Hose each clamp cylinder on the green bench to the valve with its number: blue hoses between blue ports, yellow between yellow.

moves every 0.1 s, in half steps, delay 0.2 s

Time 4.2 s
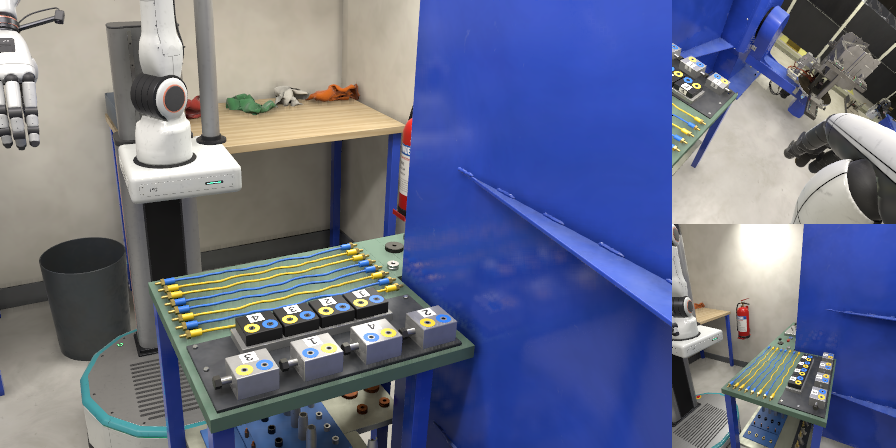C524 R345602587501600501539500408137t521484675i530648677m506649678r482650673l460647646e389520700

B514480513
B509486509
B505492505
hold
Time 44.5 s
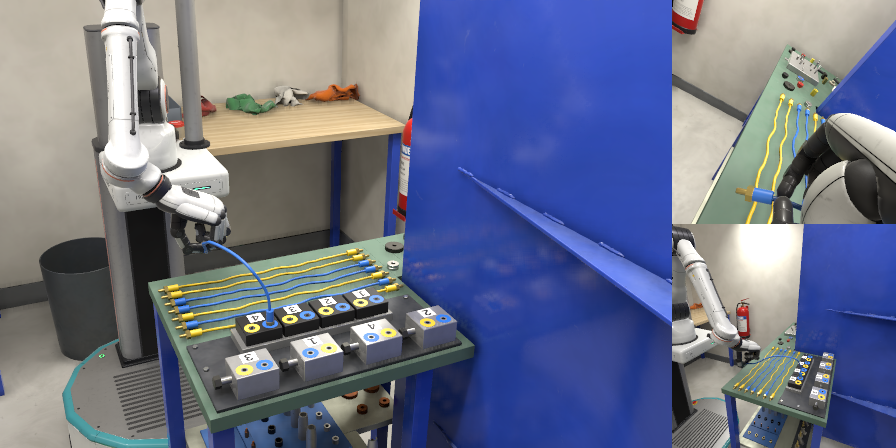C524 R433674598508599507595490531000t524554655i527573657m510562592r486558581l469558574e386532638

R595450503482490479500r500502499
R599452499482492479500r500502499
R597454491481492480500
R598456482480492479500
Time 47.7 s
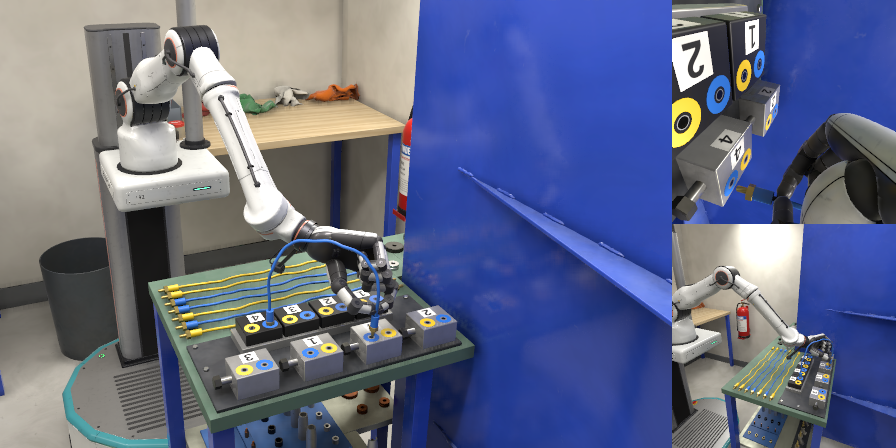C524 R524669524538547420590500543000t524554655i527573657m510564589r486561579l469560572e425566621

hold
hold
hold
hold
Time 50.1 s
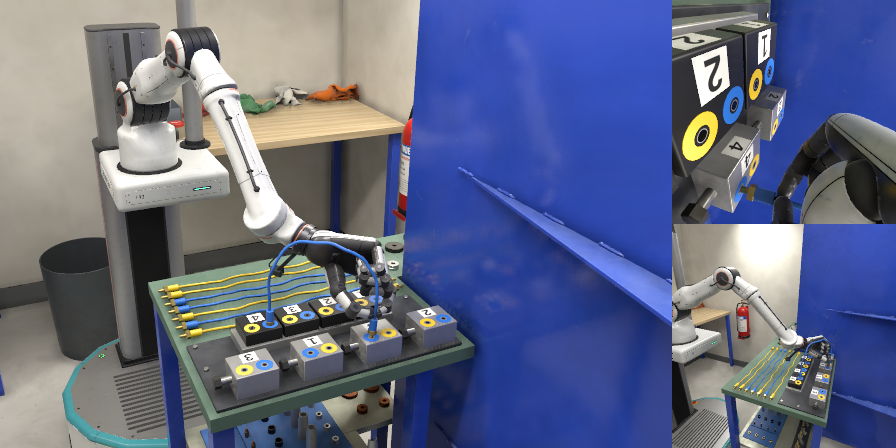C524 R524672525538547420590500543000t524554655i527573657m510564589r486561579l469560572e425567621

hold
hold
R495516502
R495524502
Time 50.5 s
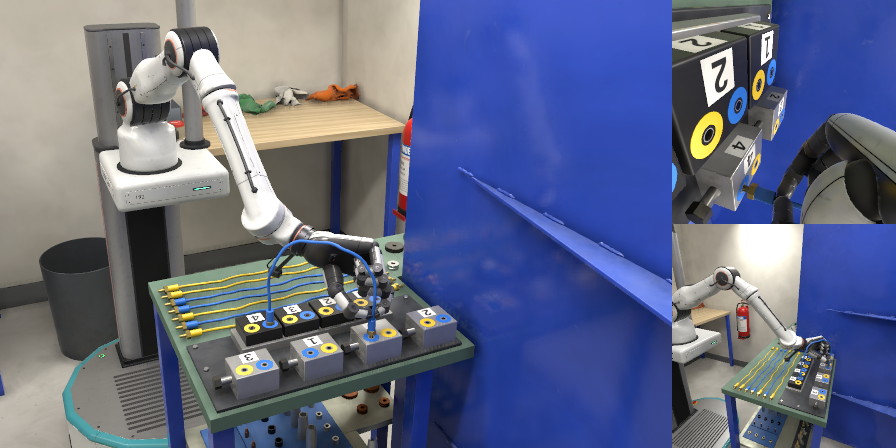C524 R523672525538547420590500543000t524554655i527573657m510564589r486561579l469560572e425566620

R496526500
R496530503
R494532503
R495528504
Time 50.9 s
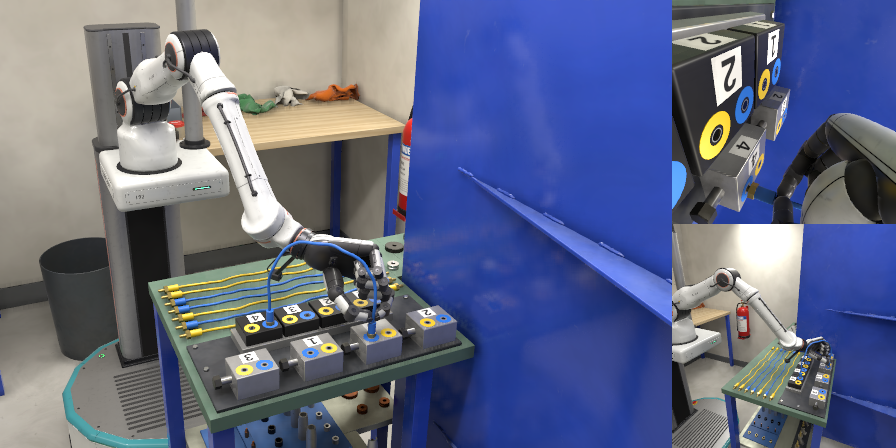C524 R523674525538546420590500543000t524554655i527573657m510564589r486561579l469560572e425568620

hold
R494528503
hold
hold
R494516503
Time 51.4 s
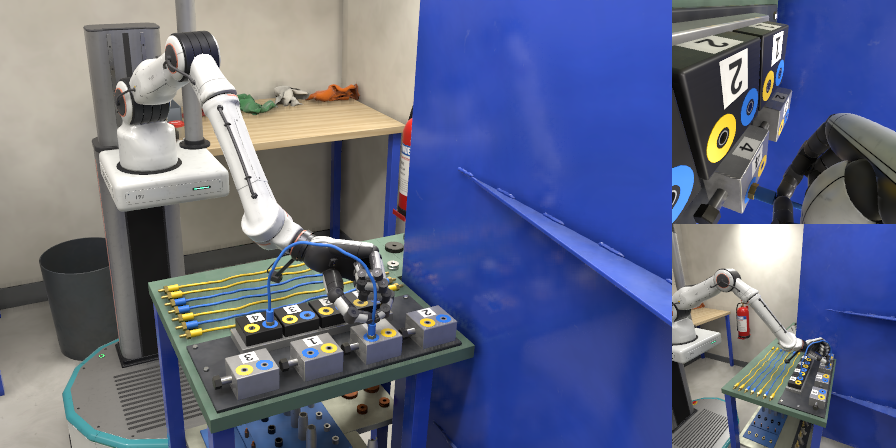C524 R523675525538546420590500543000t524554655i527573657m510564589r486561579l469560572e425569619

R494504503
R495496502
R496490503
hold
Rt503524486i505477483
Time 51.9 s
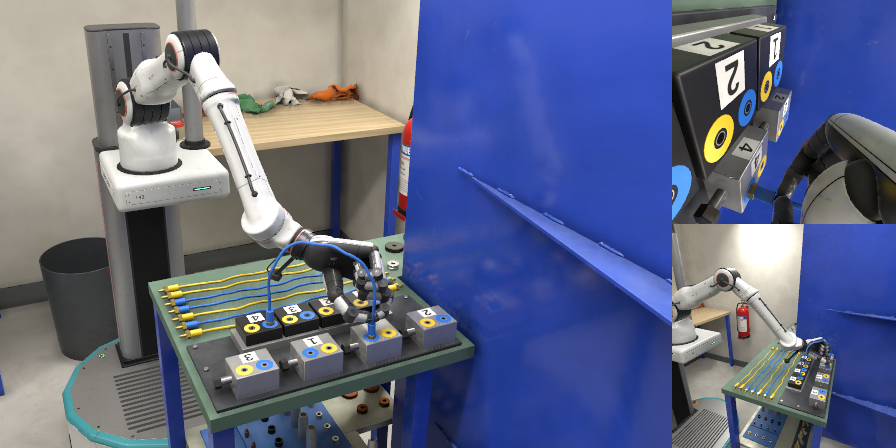C524 R523674525538547420590500543000t524554655i527573657m510564589r486561579l469560572e425568620

Rt503520489i504480487m500500499r500501499l500500499
Rt503523487i505478485
Ri505478484
R497498501t502516491i503486489m499499504r500499502l501499502
R497500501t501501497i500503496m499498510r500497509l502497507
Rt500490500i498516499m499499514r500498509l502497511
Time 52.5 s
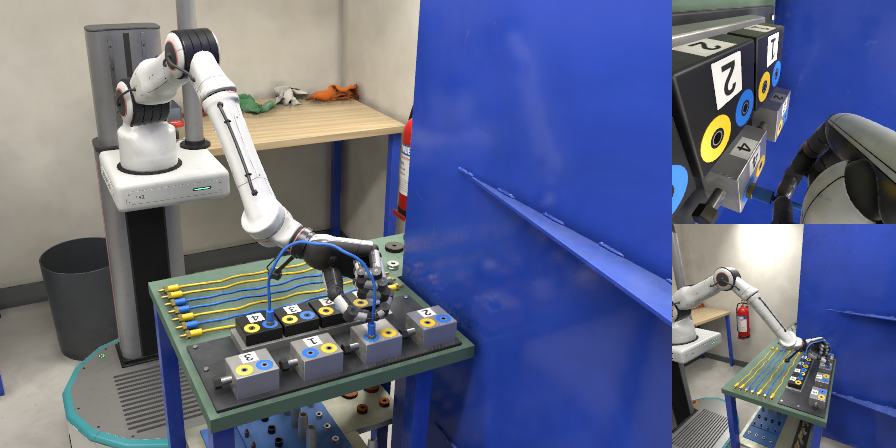C524 R522674525538547420590500543000t524554655i526573658m510564588r486562579l468560571e425567620

Rt500487500i498517499m500499511r500497511l501498506
R497498505t499488501i498514501m500500507
R493498508t500495500i500504500m500500503r500498505l500500503
R488494521t500499500m500500502r500500502l500500502
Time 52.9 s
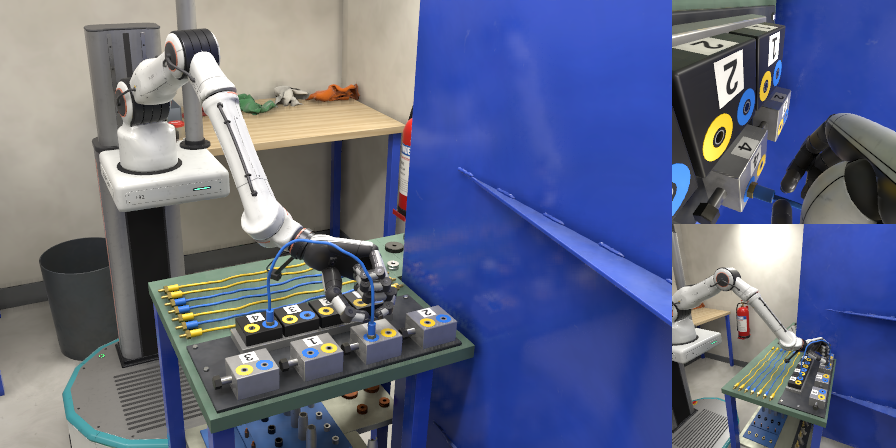C524 R522674525538547420590500543006t525547654i525587656m509562602r486559589l470556581e425567620

R482484536t500501500l500500503
R483470550
R490454554
R499432555
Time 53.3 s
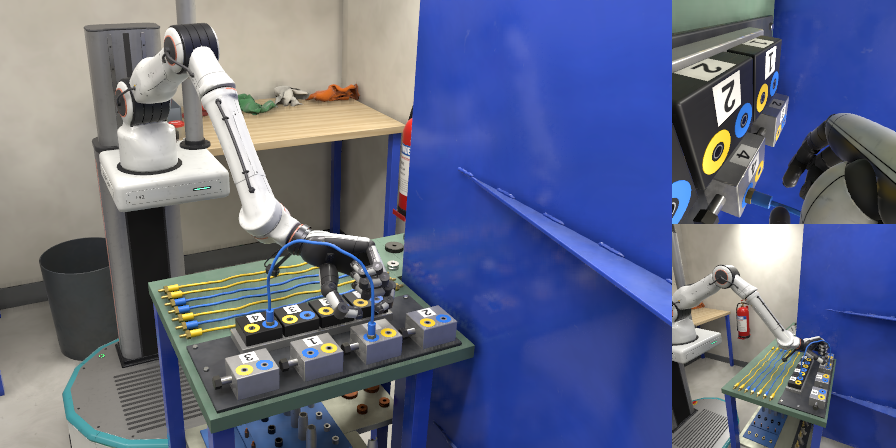C524 R520673530538547420590500543013t524542654i525591656m509561605r486557594l469556583e424563622

R506414550
R506398542
R498396540503502499500
R486416554510506494500
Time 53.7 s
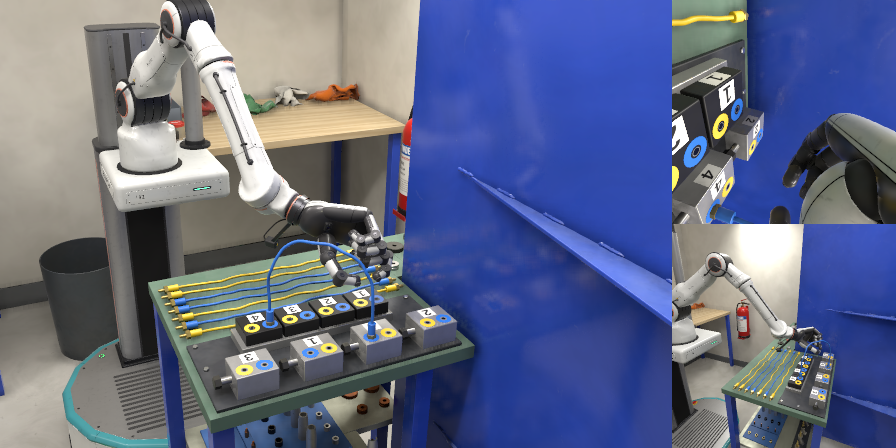C524 R520660541538547420590500543012t524543654i525591656m509561605r486557594l469556584e421551631

R478442568519510490500
R477458570526514487500
R480466564528516483500
R479472562530518483500
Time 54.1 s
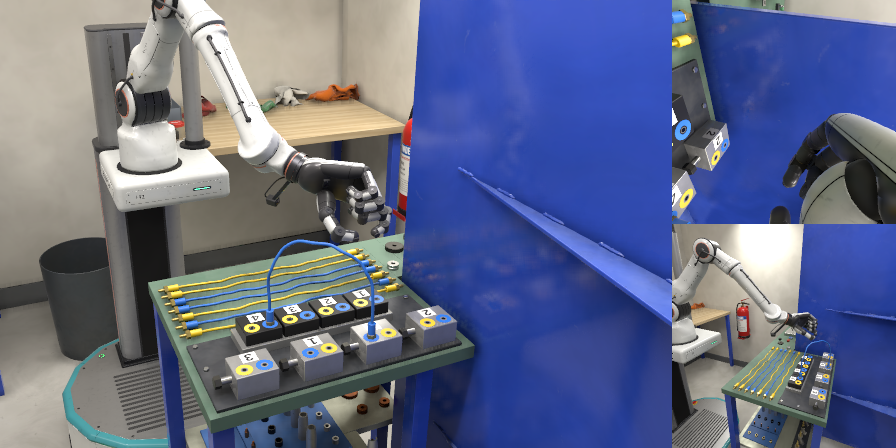C524 R518642553537551422592494539012t524543654i525591656m509561605r486557594l469556584e414537644

R480476560529518484500
R481480563529516484500
R482484564529516484500
R484490565529516484500
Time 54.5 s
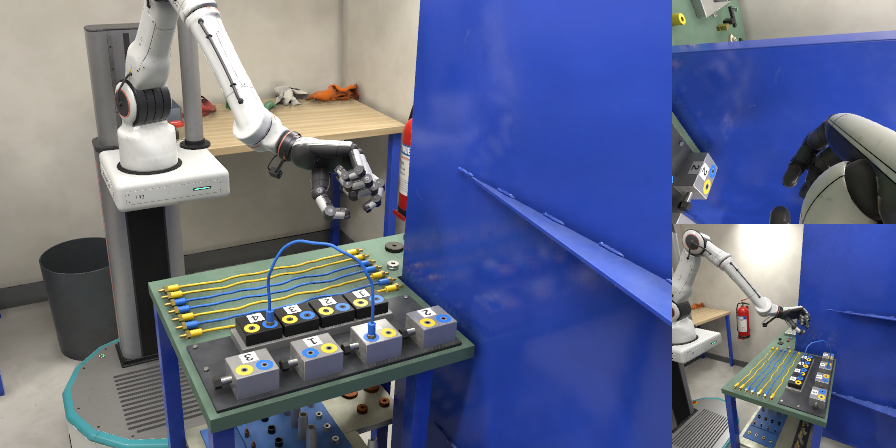C524 R514637567534562430594475524012t524543654i525591656m509561605r486557594l469556584e408530654

R484498565531516485500
R485506563530516487500
R486510561530516487500
R487514559530514487500
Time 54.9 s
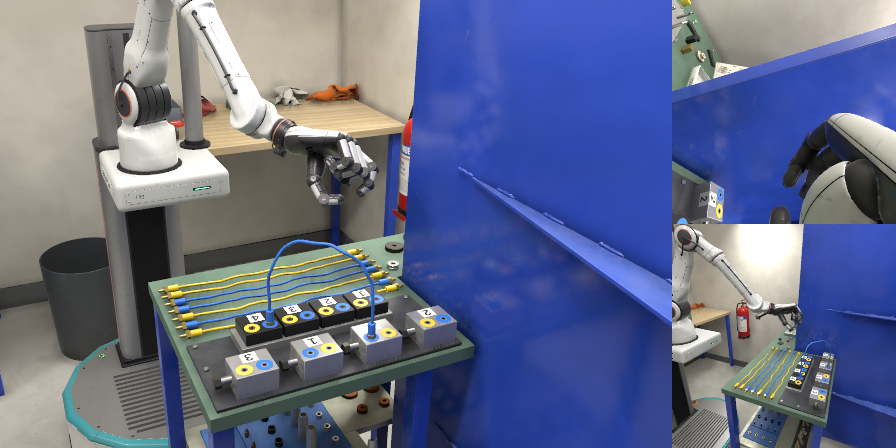C524 R511636581534573440592461505012t524543654i525591656m509561605r486557594l469556584e403526662

R487518559532514488500
R491522557531516490500
R492528555533516491500
R493530553532516493500
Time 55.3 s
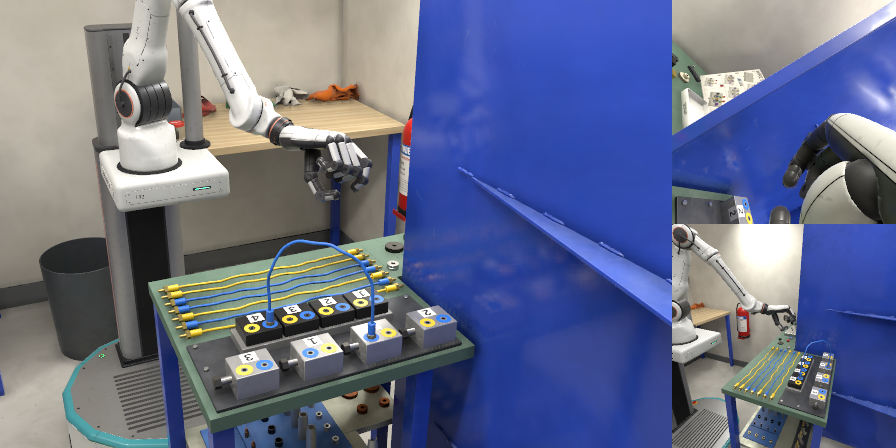C524 R509639593536580452588454487012t524543654i525591656m509561605r486557594l469556584e400524667

R491532552530516492500
R494534552530518492500
R493540549532518493500
R494542547532518493500
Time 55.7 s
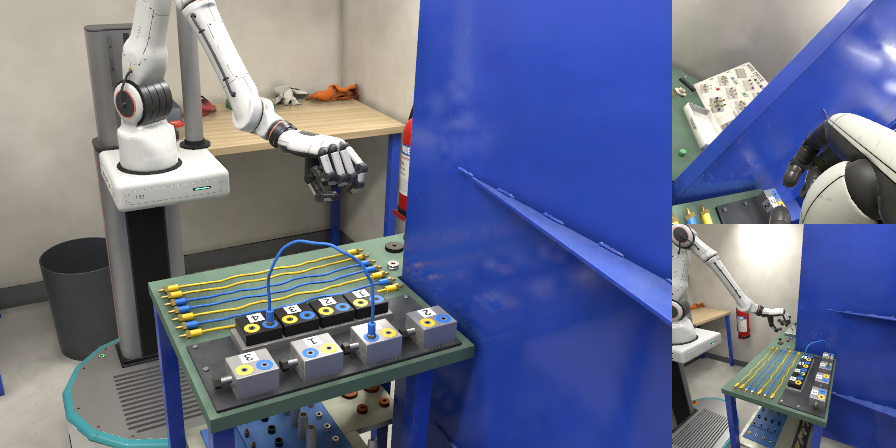C524 R507646607537588469580453463012t524543654i525591656m509561605r486557594l469556584e401524669

R494544547530520492500
R496546544529520493500
R496548544528520495500
R495552541528522495500
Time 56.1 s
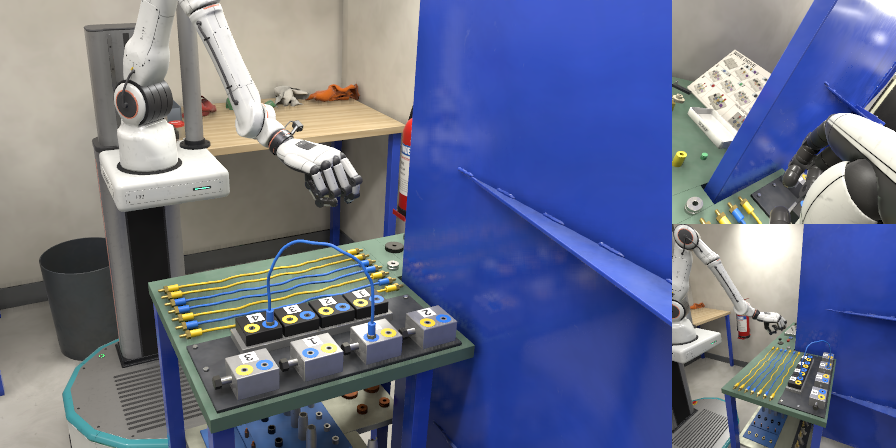C524 R507656619539591485570460441012t524543654i525591656m509561605r486557594l469556584e405525670

R496554539528524495500
R495558536526524494500
R495562536525524493500
R495568534519520495500
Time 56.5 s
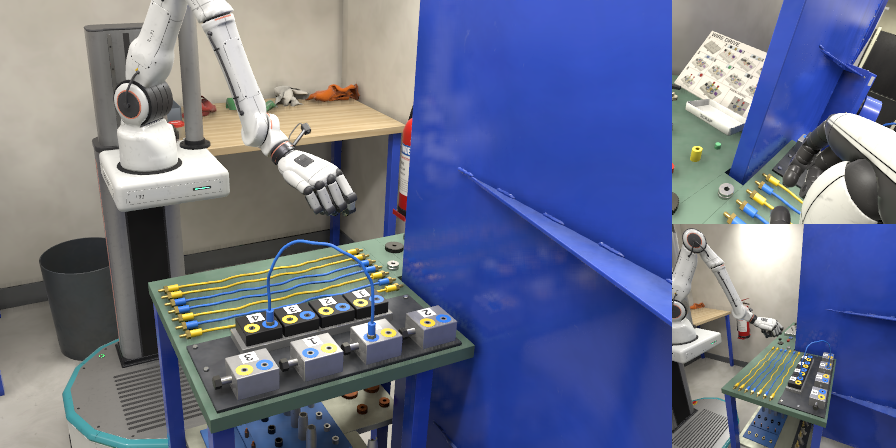C524 R506667628541591497557472423012t524543654i525591656m509561605r486557594l469556584e413528670

R495568529513514498500
R494556522507508499500
R496540516
R498520508
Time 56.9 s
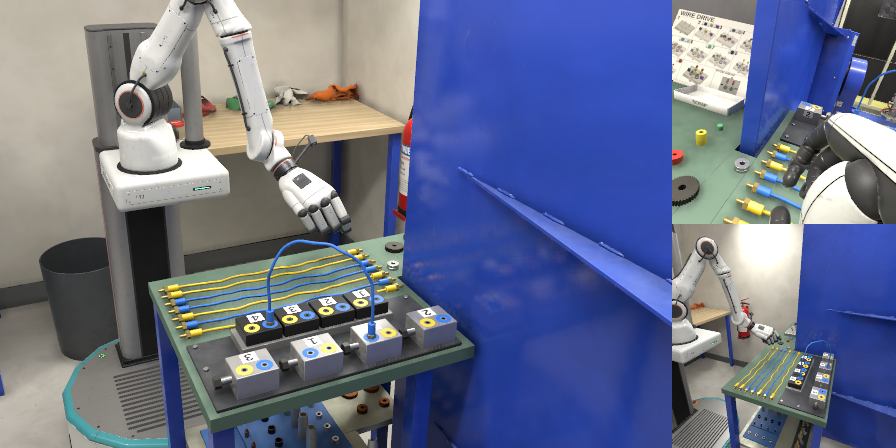C524 R506681636545589504543482412012t524543654i525591656m509561605r486557594l469556584e426535670

hold
hold
hold
R505522503t500504500i500496500
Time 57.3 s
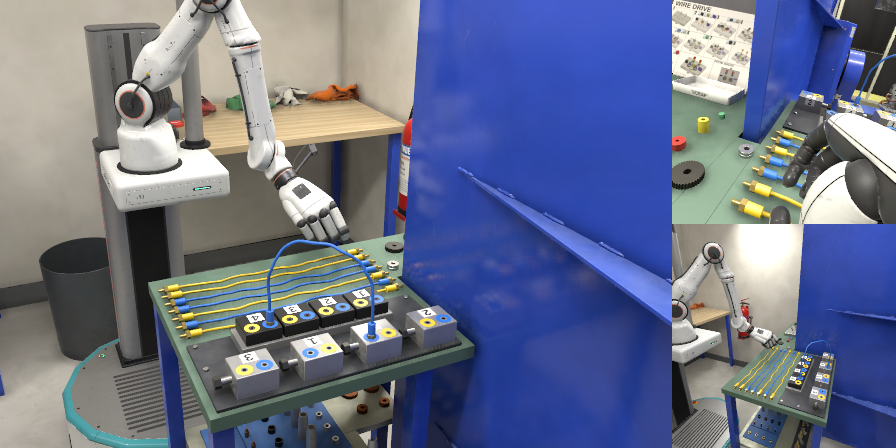C524 R506687638545589504542483411012t524543654i525591656m509561605r486557594l469556584e431539669

R513546505501498498500
R513550505i500496500
R508538502t500503500i500496500
R502524501i500496500
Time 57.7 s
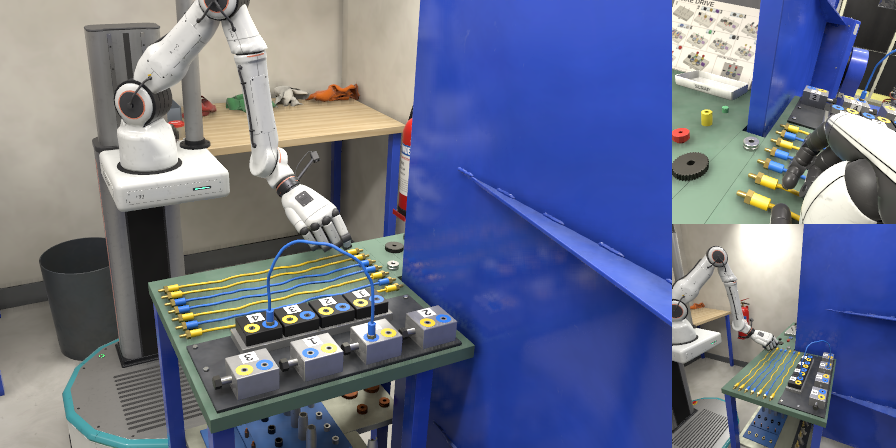C524 R508694638545589505543483411008t524546655i525588656m509561605r486557594l469556584e436543669

R499516502t500503500i500496500
R497508501t500503500i501495500
Ri501495500
Rt499502501i500495500
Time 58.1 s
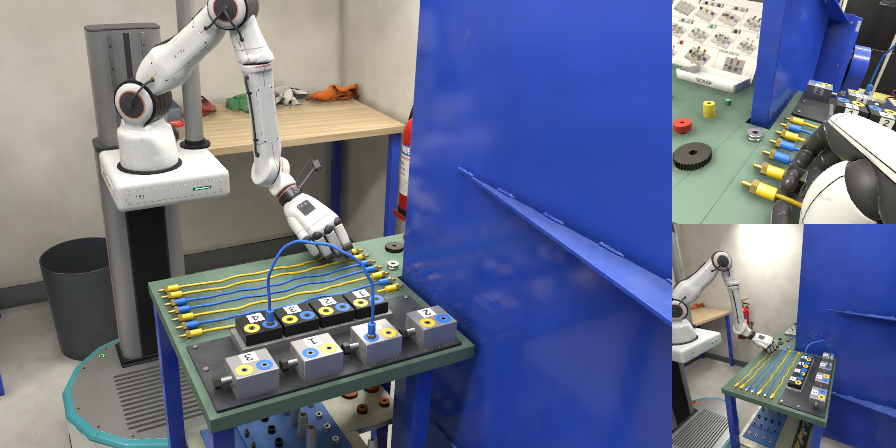C524 R509698639546589505543483411002t525550654i525584656m509561605r486557594l469556584e441548668

Rt499502501i500495500
Rt499503501i500495500
Rt499503501i501495500
Rt499503501i501495500
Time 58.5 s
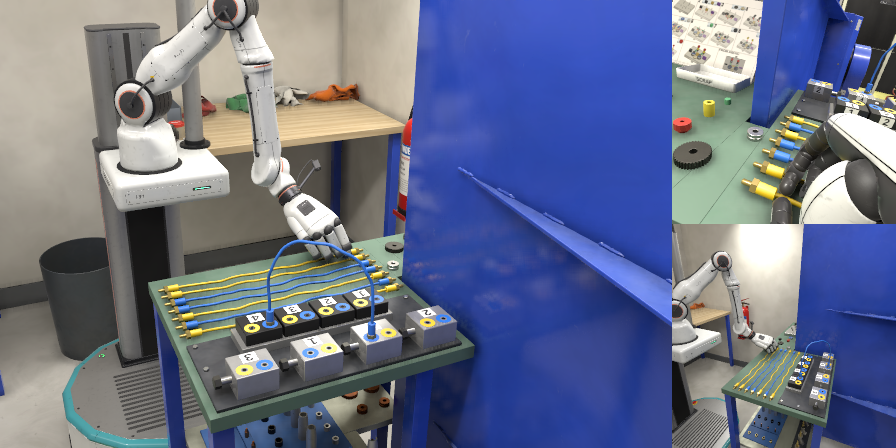C524 R509698639546589505543483411000t526552654i526578657m509561605r486557594l469556584e441548667

Rt499503500i501495499
Rt498504501i500495499
Rt499501499i500497498
R497496501498496499500t500511495i502488493m500501497r500500497l501500498
